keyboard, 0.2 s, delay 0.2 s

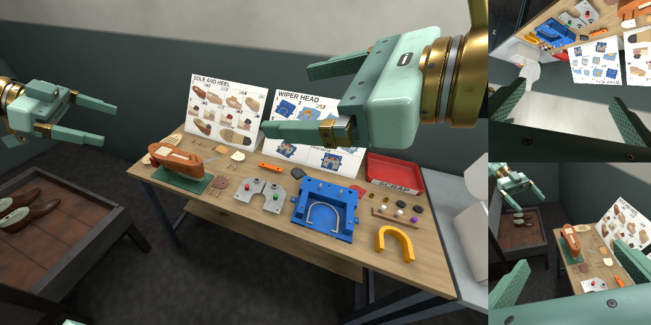R 67 111 234, -68 39 62, 56 -26 78, 110. L -299 226 359, 84 50 22, -24 -2 97, 110. Base. Head 11 44. Camera 1428, 0 69 72, 100 0 0

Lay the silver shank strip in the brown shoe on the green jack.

B 27 34 -2.4
